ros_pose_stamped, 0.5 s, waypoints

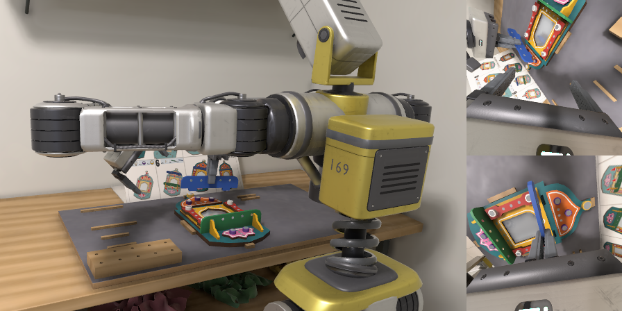R 474 49 123, 4 5 -100, 99 -12 4, 5. L 426 251 179, 24 -66 -71, -24 67 -70, 110. Base. Camera -610 630 509, 83 -50 -25, -50 -86 7
right_pose: {position: {x: 0.4742, y: 0.0487, z: 0.1233}, orientation: {x: -0.747, y: -0.664, z: -0.032, w: 0.003}}
right_gripper: {position: 0.0048}
left_pose: {position: {x: 0.4262, y: 0.2512, z: 0.1787}, orientation: {x: -0.160, y: 0.911, z: -0.374, w: 0.064}}
left_gripper: {position: 0.1099}
base: {forward: 0.0000, left: 0.0000, turn_left: 0.000}

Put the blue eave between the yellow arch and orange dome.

right_pose: {position: {x: 0.4907, y: 0.0518, z: 0.0703}, orientation: {x: -0.706, y: -0.706, z: -0.044, w: -0.044}}
right_gripper: {position: 0.0000}
left_pose: {position: {x: 0.4263, y: 0.2507, z: 0.1785}, orientation: {x: -0.160, y: 0.912, z: -0.373, w: 0.064}}
base: {forward: 0.0001, left: -0.0001, turn_left: 0.000}
